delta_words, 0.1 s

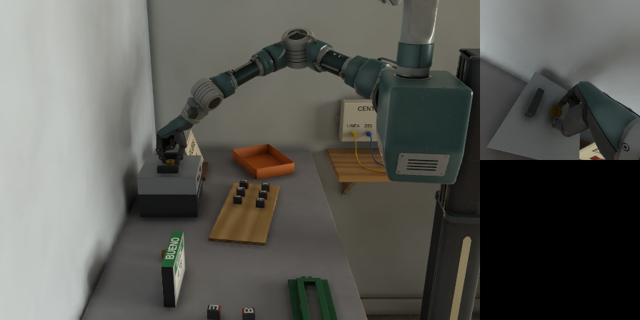R -203 545 1392, -2 100 -1, -99 -2 13, 11, tips 17 29 124, 15 65 125, 7 45 63, -10 43 56, -22 42 51. Base. Camera 690, 0 37 93, 100 1 0

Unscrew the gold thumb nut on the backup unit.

R down 1 near 1 tipaway 6 ccw 22 close 11t501511497i502487496m500500501r500500500l500500500 B500500500
